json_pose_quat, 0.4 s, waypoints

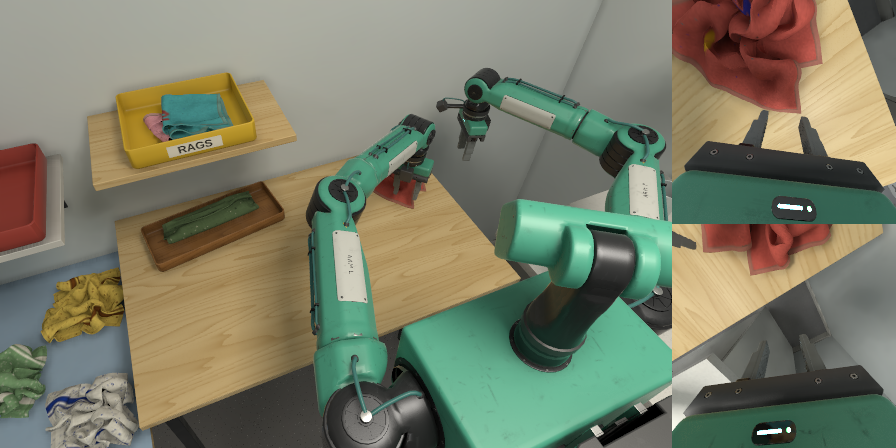R 697 -378 114, 0 0 -100, 94 -33 0, 46. L 662 -177 52, 0 1 -100, -73 -68 0, 46. Base. Camera -93 360 921, 62 -26 -74, -39 -92 1
{"right": {"position": [0.697, -0.378, 0.114], "rotation": [0.001, 0.815, 0.580, 0.001], "gripper": 0.046}, "left": {"position": [0.662, -0.177, 0.052], "rotation": [0.002, -0.917, 0.399, 0.002], "gripper": 0.046}, "base": [0.000, 0.000, 0.000]}

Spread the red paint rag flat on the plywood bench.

{"left": {"position": [0.667, -0.179, 0.014], "rotation": [0.003, -0.927, 0.375, 0.001]}}
